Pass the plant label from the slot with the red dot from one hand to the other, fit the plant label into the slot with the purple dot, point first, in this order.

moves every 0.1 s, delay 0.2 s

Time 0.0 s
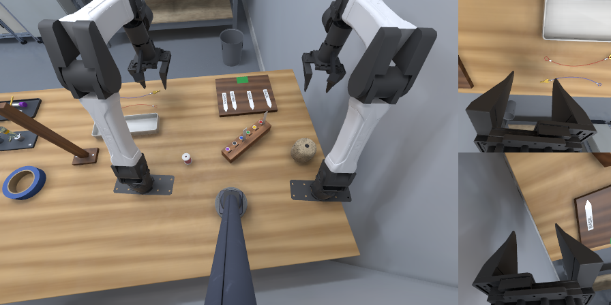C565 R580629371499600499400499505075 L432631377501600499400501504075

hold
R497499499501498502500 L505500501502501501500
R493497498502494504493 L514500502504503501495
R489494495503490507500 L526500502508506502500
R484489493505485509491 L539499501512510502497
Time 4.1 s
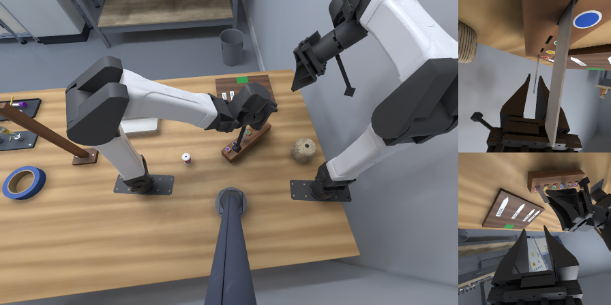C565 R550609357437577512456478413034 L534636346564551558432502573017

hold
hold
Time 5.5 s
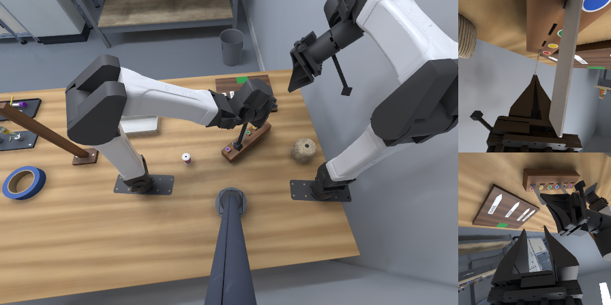C565 R544607354434575507468480407031 L534630347564551557432504573001

R464485480509478507500 L466469489499515501500
R465485479508478508500 L459467483499518502500
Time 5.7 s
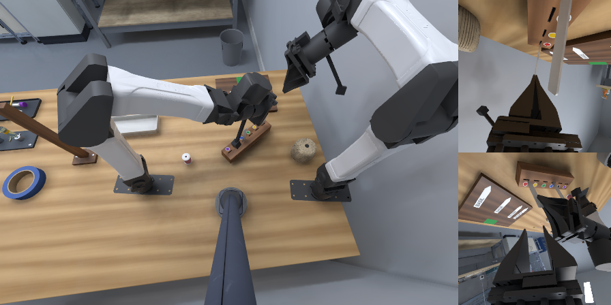C565 R538606352431572503480484403031 L531626346567552553436504577001

R467485477508478508500 L455467477500520502500
R469484475508479508500 L455470473500520502500
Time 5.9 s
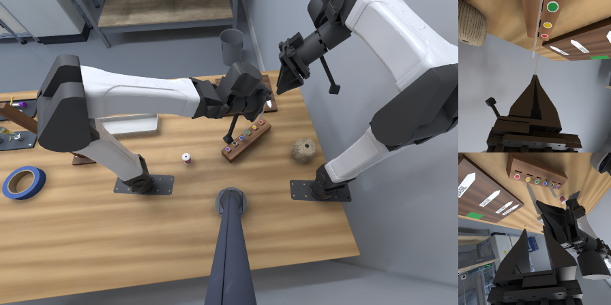C565 R532604349428569497492487401031 L525619344572552547444504583001

R470483473508479509500 L459477474500517501500
R471483474508479509500 L463483477500514501500
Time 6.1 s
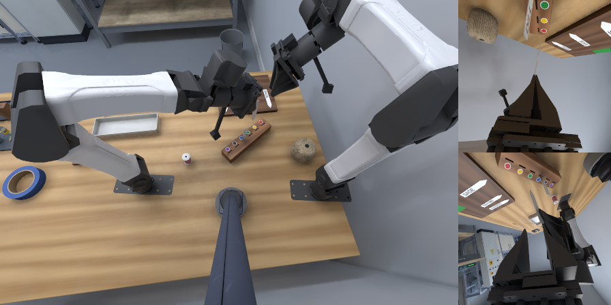C565 R527603345426567491505491401031 L518613340577551538454503589001

R474485476507482508500 L471489482500510500500
R479487478506485507500 L479493487500507500500
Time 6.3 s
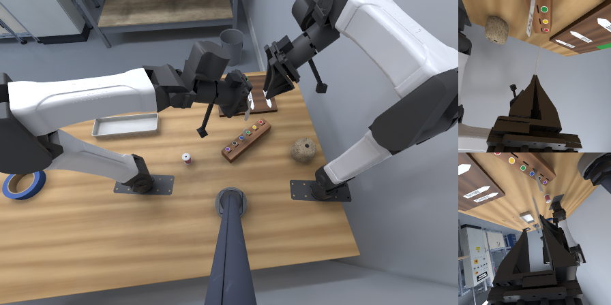C565 R522601341425564484517496402031 L512609336580551531462503592001

R484489482504489506500 L487498492
R489491487503491505500 L492501496
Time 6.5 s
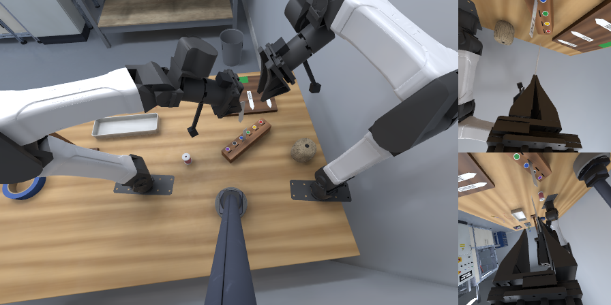C565 R518599338424562480526499403031 L509607333582551528466503594001

R493493491
L496503499500501501500
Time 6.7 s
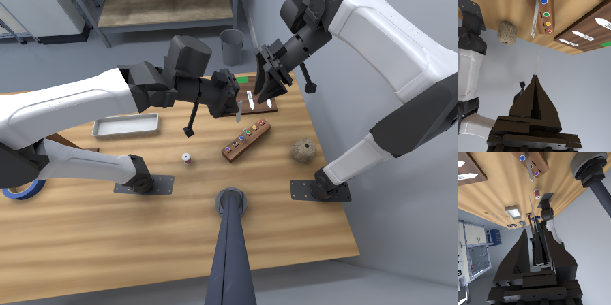C565 R516598336424560476531502405031 L508607333582551527467503594001

hold
hold
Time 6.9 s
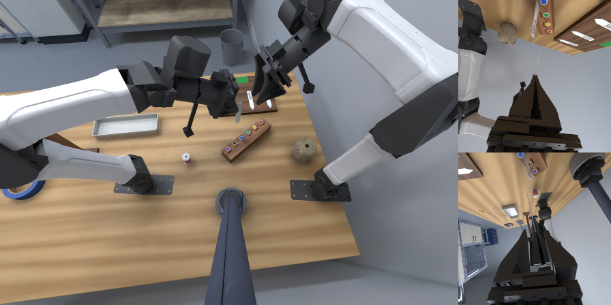C565 R515598335424560476532502405031 L508607333582551527467503594001

L497502498
hold
R497496497502499501493
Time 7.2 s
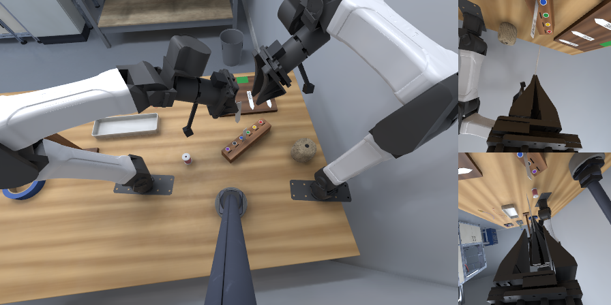C565 R515598335424560476532502405031 L507607333582551527468502595001

R491501497503499502500
R485507498504499502493
R480511496504500502500
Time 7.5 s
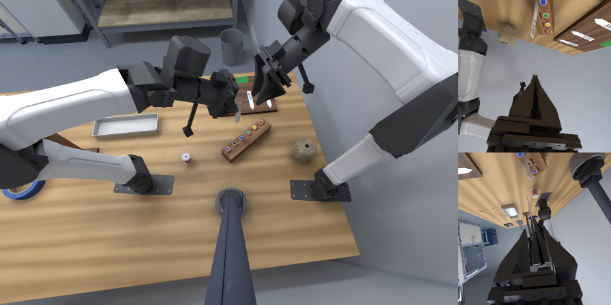C565 R514598335423560476532503405024 L507607333582551527468502595001

R478511493503500501497
R480508492
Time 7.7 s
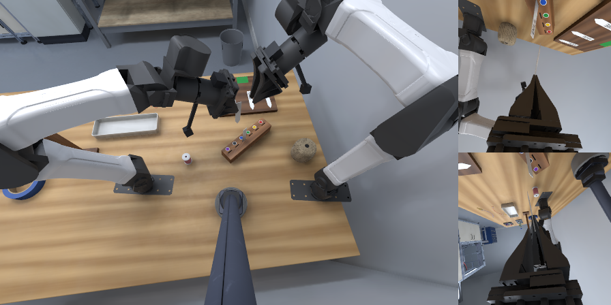C565 R512599335423559477533505406018 L507607333582551527468502595001

R484505494
R490503496
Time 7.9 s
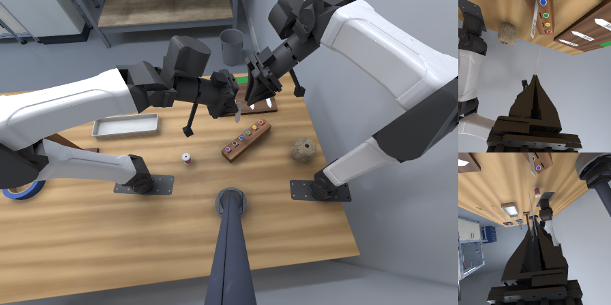C565 R508601334423559477533507406015 L507607333582551527468502595001

hold
hold
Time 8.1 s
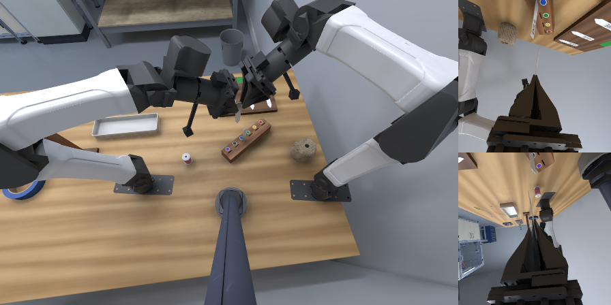C565 R505602333423559477533507406015 L507607333582551527468502595001

hold
R500500499501500500485
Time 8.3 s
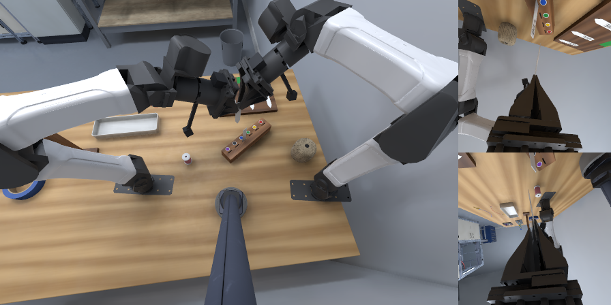C565 R505602333422559477533507406015 L507607333582551527468502595001

hold
hold
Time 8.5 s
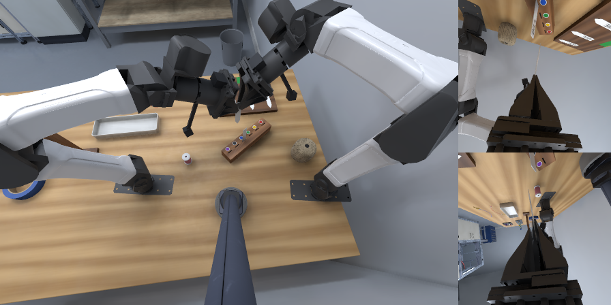C565 R505602333422559477533507406013 L507607333582551527468502595001

hold
hold
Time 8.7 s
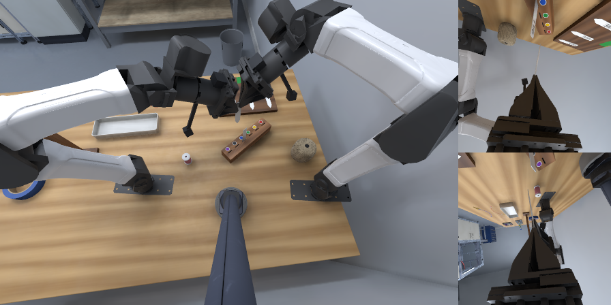C565 R505602333422559477533507406000 L507607333582551527467502595001

hold
L497502498499501501522
hold
R500500499
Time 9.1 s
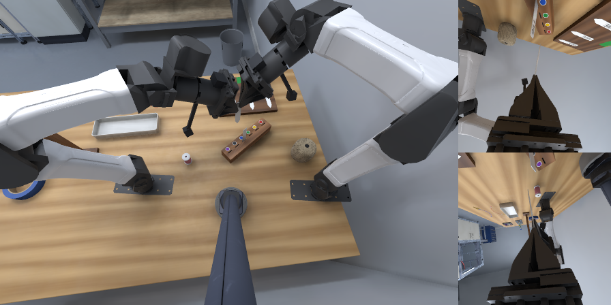C565 R505602333422559477533507406000 L507607333582551527467502595007

hold
R500501498501499500500 L497501498500500500504
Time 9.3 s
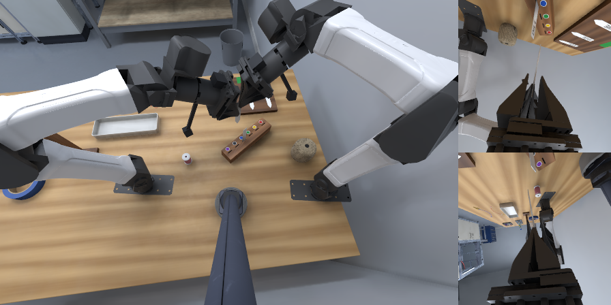C565 R505602333422559477533507406000 L507607333582551526468503595023

R498507493500495500500 L491501496
R496514487499491499500 L483501496500500501513
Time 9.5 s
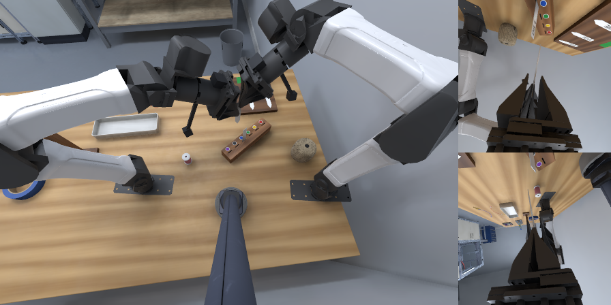C565 R505602333423559477533507406000 L507607333582551526468503595027

R493521479498485499500 L475502504499496501500
R491527474498481498500 L470503515499492501511
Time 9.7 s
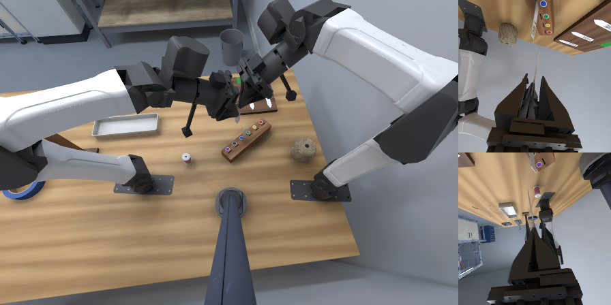C565 R504604331424559473538508408000 L505607332582551527467502595040

R490531472499478499500 L469504525499488501500
R492533470498478498500 L471503532500485501506
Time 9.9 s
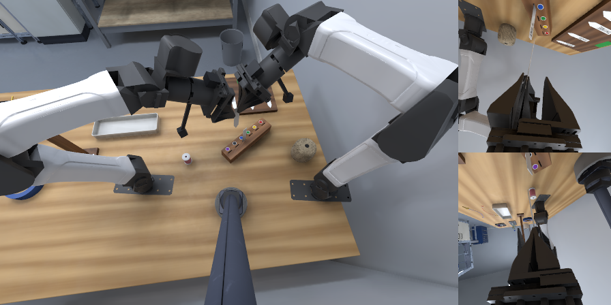C565 R502607328426559468545509411000 L501607334581551529464503593051

R493535468497480498500 L474500536502484500500
R493533476498484500500 L478499529502488500503
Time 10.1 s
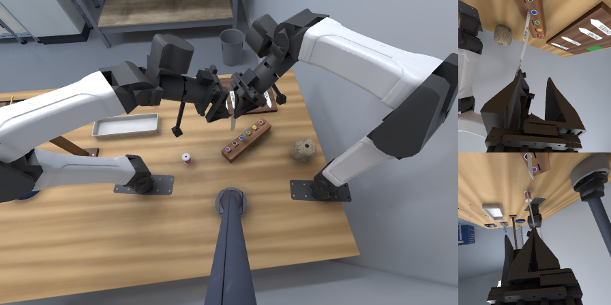C565 R500612324431559459556509418000 L496608339578552535457504590057

R496528483498489500500 L484499520501491500500
R497523489499493500500 L488499514501494500500
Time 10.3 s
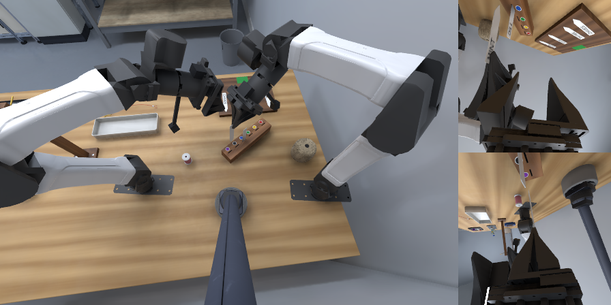C565 R499617320435559452564509424000 L493608344575552541451504587060

R498514494 L493499508501496500500
R498508498500499500500 L495499505
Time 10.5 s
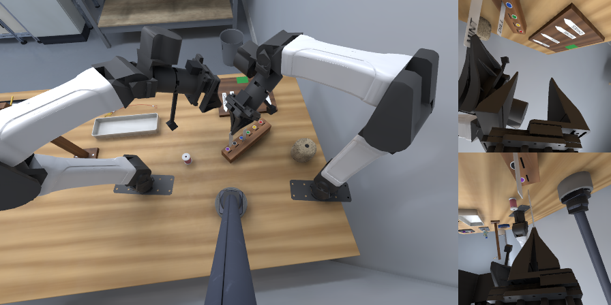C565 R499620319437559449567508427000 L491608346574552544447503585060

hold
hold
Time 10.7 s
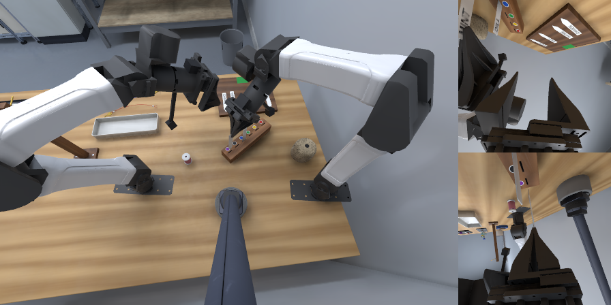C565 R498621318437559449568509427000 L490608347573552544446503584060

hold
R499508499499498499500
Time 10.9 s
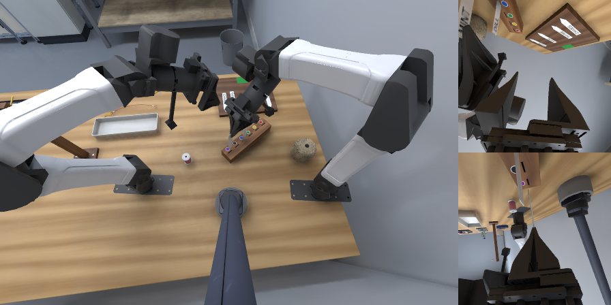C565 R498622319437559450568509427000 L490608347573552545446503584060

R498512499499498498500
R499514499498498497500
R499513500
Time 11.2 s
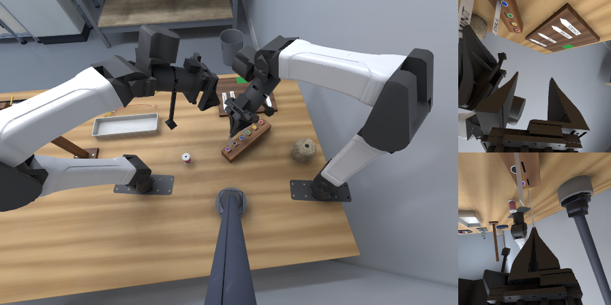C565 R498622319438559449568509427000 L490608347573552545446503584060

R500510500499499498500
hold
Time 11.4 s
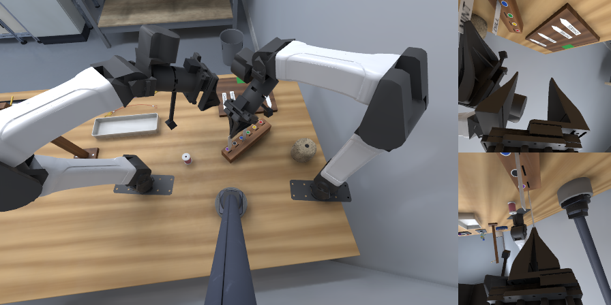C565 R498624319439560448569507428000 L490608347573552545446503584060

hold
hold
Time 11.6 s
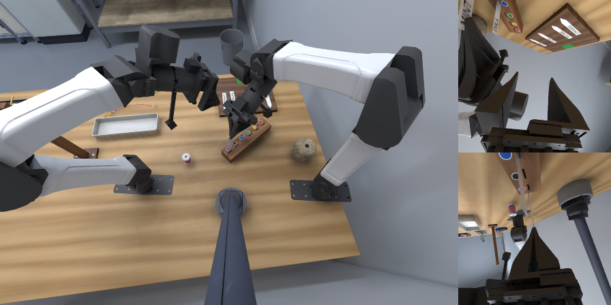C565 R498625319439560448569507428000 L490608347573552545446503584060

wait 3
R500508499499499498500
R500510500498499497500
R500511500497500497500
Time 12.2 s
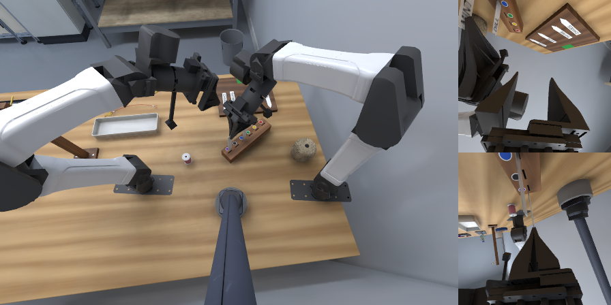C565 R498625319439560448569506428000 L490608347573552545446503584060

R499510500498500497500
R499507499
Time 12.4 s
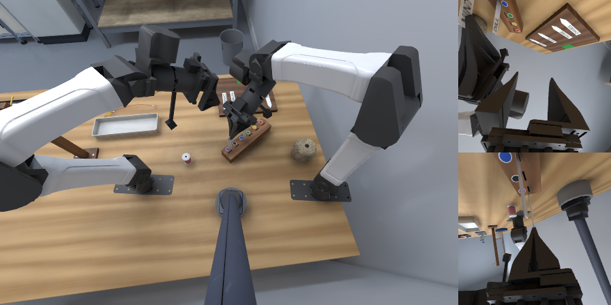C565 R498626319440560447569505428000 L490608347573552545446503584060

hold
hold
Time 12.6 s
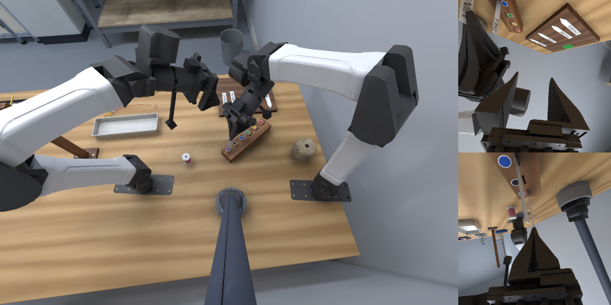C565 R498628319441560446569503428000 L490608347573552545446503584060

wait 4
R500505497502500500500
R501506495503500501500
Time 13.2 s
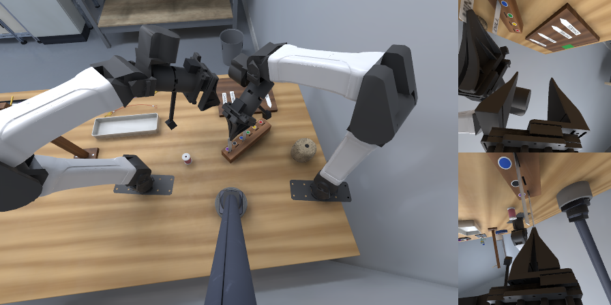C565 R498628319441560446569503428000 L490608347573552545446503584060

R502508494504500501500
R501508495504500501500
